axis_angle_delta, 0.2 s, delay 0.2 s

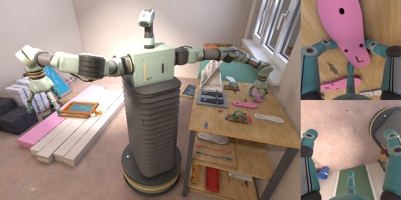R 165 -588 277, 0 0 -100, 0 100 0, 142, tips 0 -82 147, 71 41 147, -71 41 147. L 265 794 14, 0 0 -100, 54 84 0, 68, tips 0 41 146, 34 -21 145, -39 -24 146. Base. Camera 988 -424 709, -79 34 -52, 41 91 -3

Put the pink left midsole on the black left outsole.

right position: 0.0 0.1 0.0
left position: -0.1 0.1 0.3; rotation: 0.92 0.21 -0.33 0.2; gripper: 4.8; thumb: 0.0 -1.0 -0.2; index: -0.7 0.5 -0.1; middle: 1.1 1.0 -0.2
base: 0.0 0.0 0.0
